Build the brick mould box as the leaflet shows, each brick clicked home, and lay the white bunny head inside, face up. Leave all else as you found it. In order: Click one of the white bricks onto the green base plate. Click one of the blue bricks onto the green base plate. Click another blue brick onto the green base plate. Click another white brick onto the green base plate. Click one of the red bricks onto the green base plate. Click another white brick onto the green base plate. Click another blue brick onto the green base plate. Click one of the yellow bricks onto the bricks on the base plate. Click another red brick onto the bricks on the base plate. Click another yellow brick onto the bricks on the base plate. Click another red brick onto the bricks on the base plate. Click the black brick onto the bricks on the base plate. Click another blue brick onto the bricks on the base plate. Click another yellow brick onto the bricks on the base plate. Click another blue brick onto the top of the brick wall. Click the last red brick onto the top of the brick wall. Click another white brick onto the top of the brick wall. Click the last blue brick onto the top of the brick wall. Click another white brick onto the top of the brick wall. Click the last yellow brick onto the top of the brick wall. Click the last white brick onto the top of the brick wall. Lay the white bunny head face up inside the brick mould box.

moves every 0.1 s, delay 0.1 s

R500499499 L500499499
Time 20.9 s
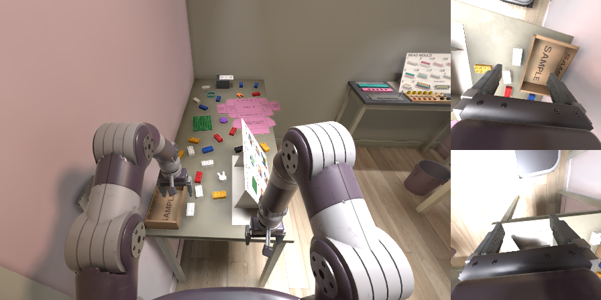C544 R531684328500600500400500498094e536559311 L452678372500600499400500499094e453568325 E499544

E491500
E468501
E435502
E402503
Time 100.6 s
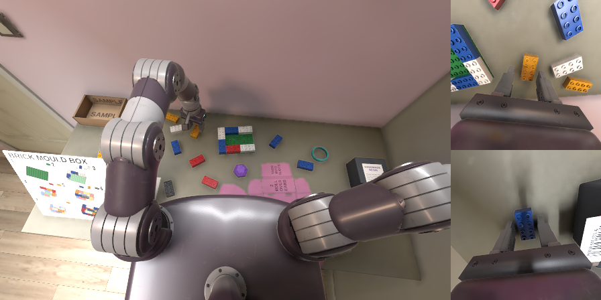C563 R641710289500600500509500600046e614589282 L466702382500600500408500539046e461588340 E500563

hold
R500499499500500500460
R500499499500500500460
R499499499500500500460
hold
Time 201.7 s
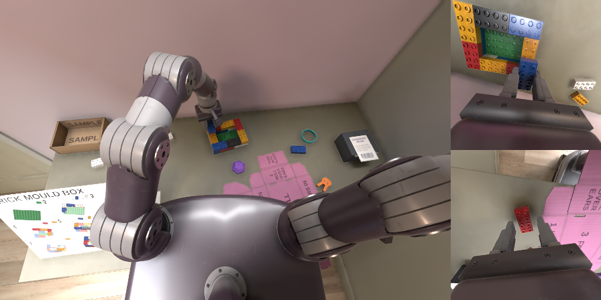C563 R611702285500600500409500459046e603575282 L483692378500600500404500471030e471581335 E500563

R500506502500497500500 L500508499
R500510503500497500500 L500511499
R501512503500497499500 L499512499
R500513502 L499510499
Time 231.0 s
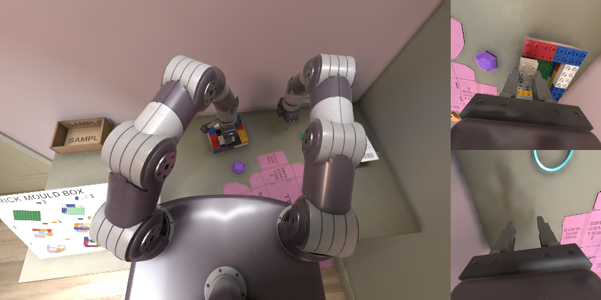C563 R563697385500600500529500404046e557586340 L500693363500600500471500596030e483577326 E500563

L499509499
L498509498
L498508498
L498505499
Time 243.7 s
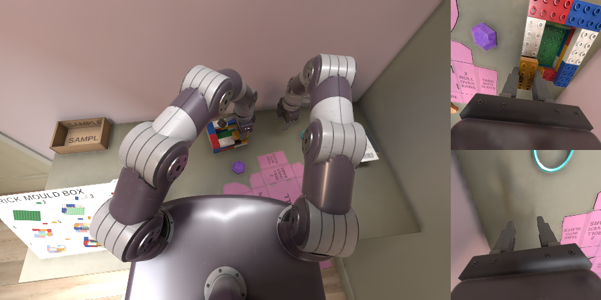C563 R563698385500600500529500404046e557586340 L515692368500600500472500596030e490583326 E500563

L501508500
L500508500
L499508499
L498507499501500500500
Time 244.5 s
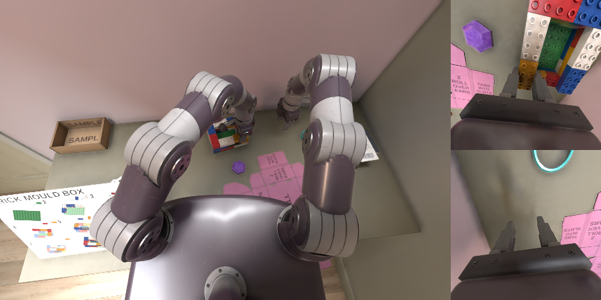C563 R563698385500600500529500404046e557586340 L516699368500600500471500596030e491588328 E500563

L499503499
L499506499
L499510499
L499514499
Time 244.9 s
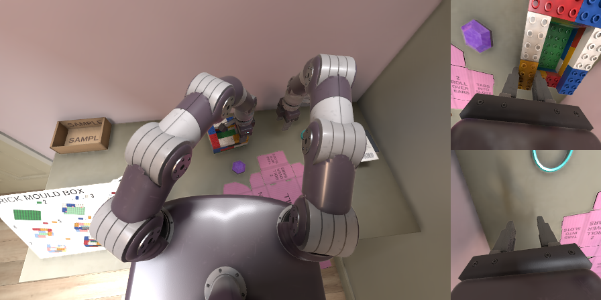C563 R563697385500600500529500404046e557587341 L516699369500600501471499596030e492590329 E500563

L499515499499500502500
L499512499499500503500
L498512499500500500500
L498511499501500496500
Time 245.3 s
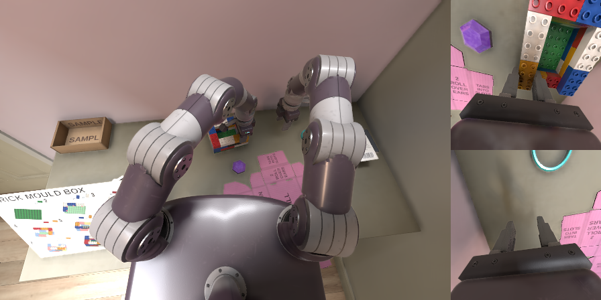C563 R563697386500600500529500404046e558587342 L516700369499600500471500596030e492591330 E500563

L498506499501500497500
L498501499500500500500
L498500499
hold
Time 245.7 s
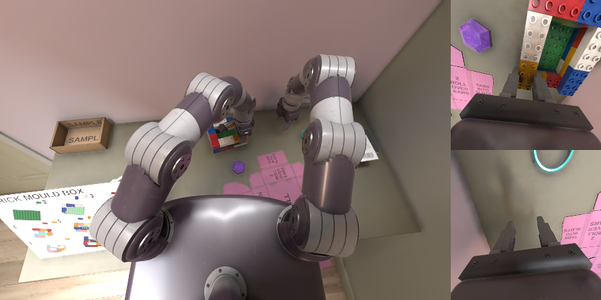C563 R563698385500600500529500404046e557587340 L515700368501600501471500596030e491589328 E500563

L499500498500500501500
hold
hold
L499500498500500501516
hold
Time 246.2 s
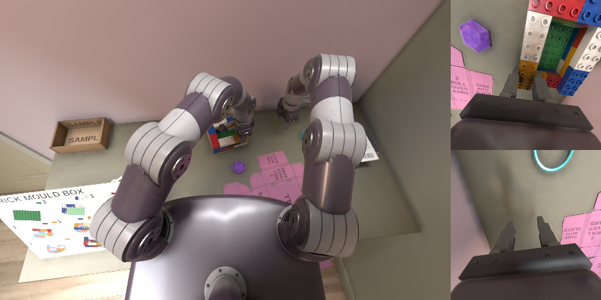C563 R563697385500600500529500404046e557586340 L516700368501600501471500596030e491589328 E500563

hold
hold
L499498499
L499493499
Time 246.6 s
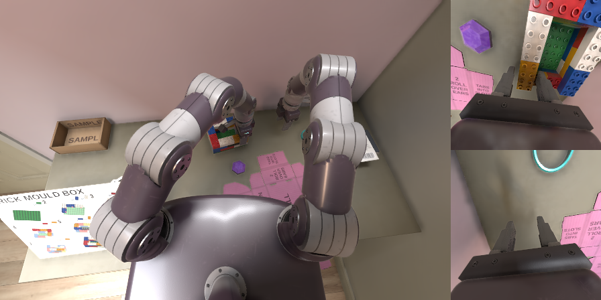C563 R563698385500600500529500404046e557586340 L515700368500600500471500596046e492590328 E500563

L498487499
L494482498500498500500
L488481496499495500500
L478487494500490500500
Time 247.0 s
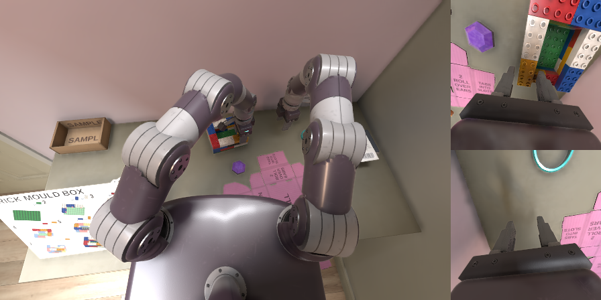C563 R563698385500600500529500404046e557586340 L514694367500600500469500595046e489583327 E500563

L468494492500486500500
L461498490500484500500
L458499490500482500500
L457500490500481500500
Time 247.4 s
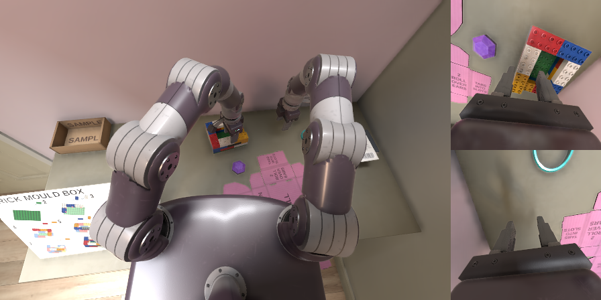C563 R563698385500600500529500404046e557586340 L502692365500600500453500588046e483578326 E500563

L457500489499481500500
L457500489499481500500
L457499489500482501500
L457499489500482501500
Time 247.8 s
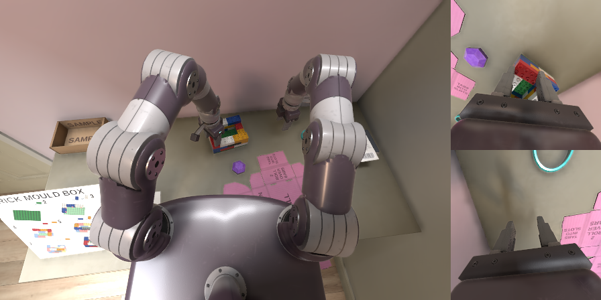C563 R563698385500600500529500404046e557586340 L482692360501600500427501568046e470572327 E500563

L457500489500482501500
L458500489500481501500
L458500490500481501500
L457499490500482500500
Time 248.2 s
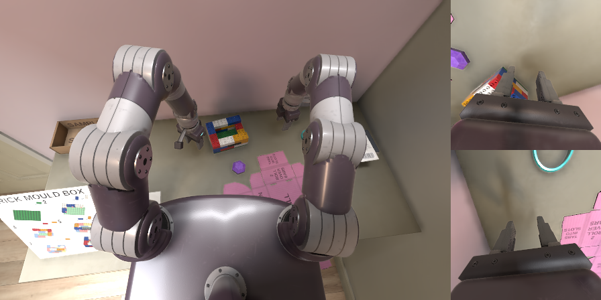C563 R563698385500600500529500404046e557586340 L466692356500600500413500549046e462570327 E500563

L457499489500482500500
L457499490500482501500
L458500489500481501500
L458500489500481501500
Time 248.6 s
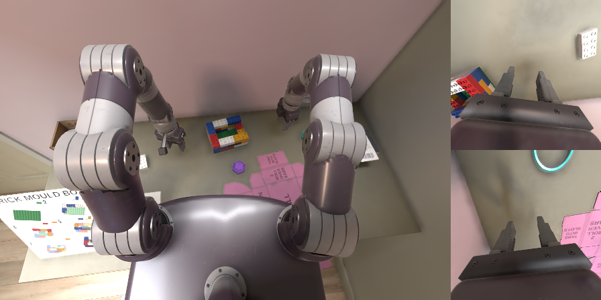C563 R563698385500600500529500404046e558586340 L447692352501600500403500523046e449569326 E500563

L457499490500482501500
L457499490500482500500
L457500490500481500500
L459503490499482501500
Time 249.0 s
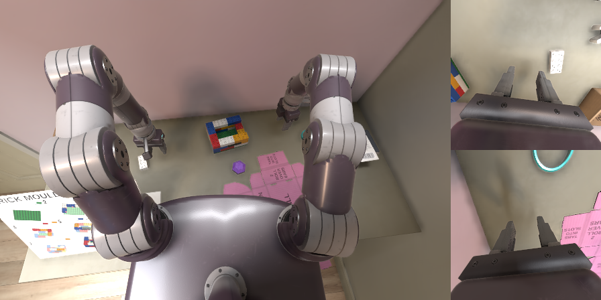C563 R563698385500600500529500404046e558586340 L427692346501600501400501491046e433569322 E500563

L462507491499483501500
L470513493500487501500
L479516495500491501500
L489516497
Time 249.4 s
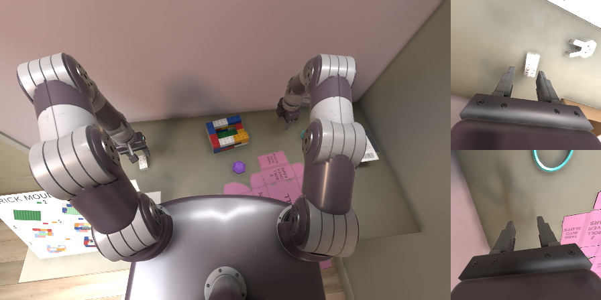C563 R563697385500600500529500404046e558586340 L412696343501600500405501468046e423574322 E500563

L497513499
L500507499
L500502499
hold
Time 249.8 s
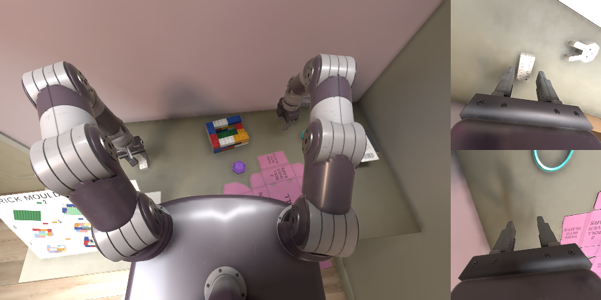C563 R563698385500600500529500404046e558586340 L410701343500600500406500467046e422577323 E500563

hold
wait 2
L501499499
L502499499
hold
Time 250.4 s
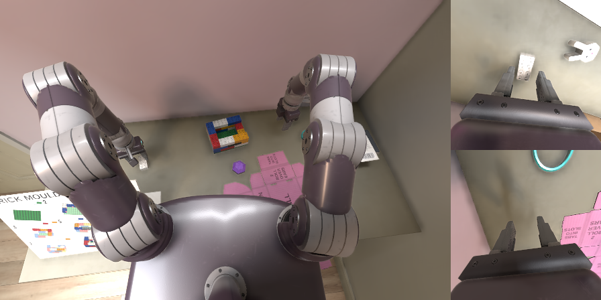C563 R563698385500600500529500404046e558586340 L410701343500600500406500467046e422577323 E500563

hold
hold
L500502500
L501506501
L501511501501501500500
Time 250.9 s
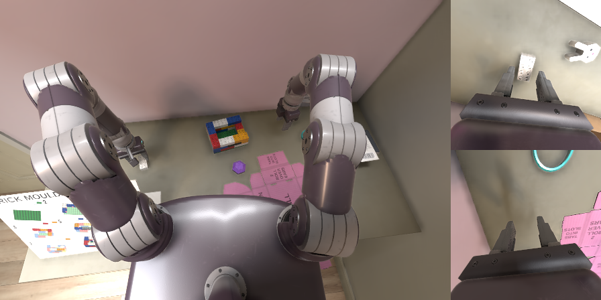C563 R563697385500600500529500404046e558586340 L411702343500600500406500467046e422578323 E500563

L501514501
L500515499500501500500
L500513499
L500509499
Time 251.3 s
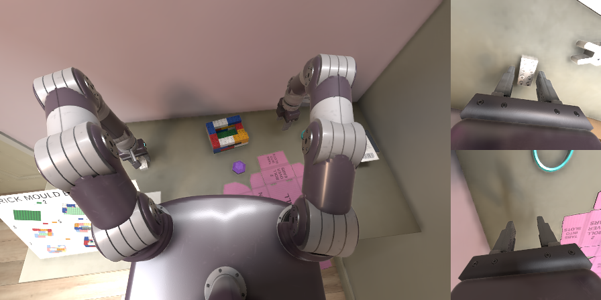C563 R563698385500600500529500404046e558586340 L411708343500600500405500468046e421583325 E500563

L500505499
L500502499
L501500499
hold
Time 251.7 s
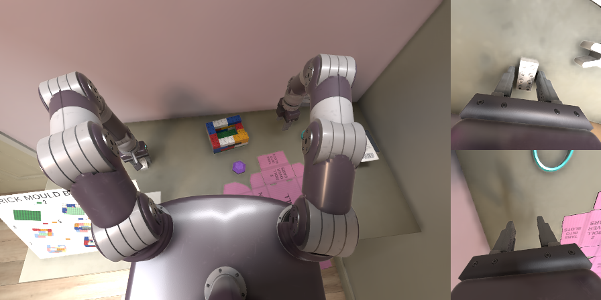C563 R563697385500600500529500404046e558586340 L411711343500600500405500468046e421586326 E500563

hold
L500499499500500500460
L500499499500500500460
L500499499500500500463
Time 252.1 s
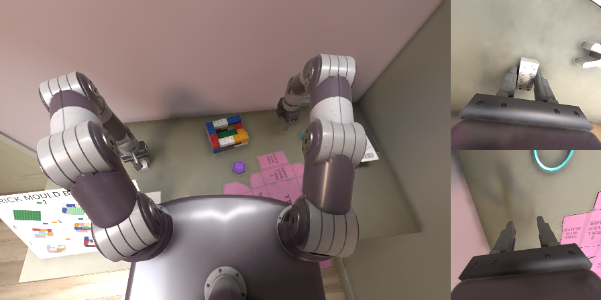C563 R563698385500600500529500404046e558586340 L411711343500600500405500468030e421586326 E500563

hold
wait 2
L501490499
L501480500
L504469501
